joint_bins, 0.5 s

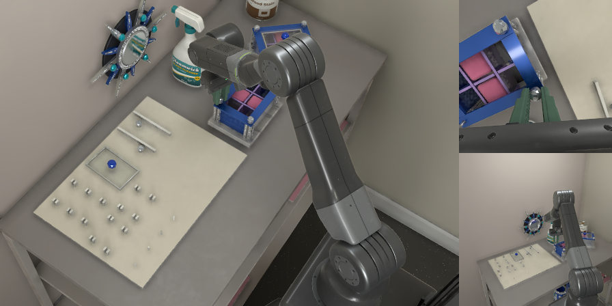R joints 20 56 64 0 60 0, 617 -271 121, -1 0 -100, 34 94 0, 16. Torso joints 537. Base. Camera 78 642 1445, 26 -49 -83, -82 -57 8

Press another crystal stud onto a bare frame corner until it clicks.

128 130 127 128 126 128 0 128 128 128 128
